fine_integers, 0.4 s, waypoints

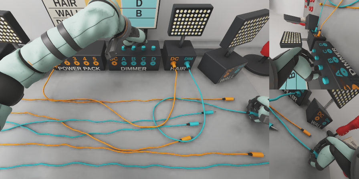R 445 -392 801, 0 0 -100, 96 -29 0, 0, tips 14 30 89, 16 48 91, 6 36 55. L 673 1 916, 55 15 -82, -25 97 0, 8, tips 15 -24 90, 15 -54 92, 6 -36 62. Base. Head 0 34. Camera 244 -2 1203, 61 0 -79, 0 -100 0
44463,-39213,80147,-25188,-18763,-26,0,1439,3000,8908,1565,4780,9069,565,3637,5473,67296,77,91597,-3244,25196,1034,824,1480,-2439,9044,1495,-5441,9173,552,-3606,6203,0,0,0,-18,5922

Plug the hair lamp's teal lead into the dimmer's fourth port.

45483,-36781,85776,-23982,-20311,517,35,1759,4920,7710,1964,2886,7758,565,3741,5297,67991,82,91671,-3155,25187,928,770,1456,-2468,9084,1486,-5368,9180,553,-3607,6215,4,19,0,-47,5895
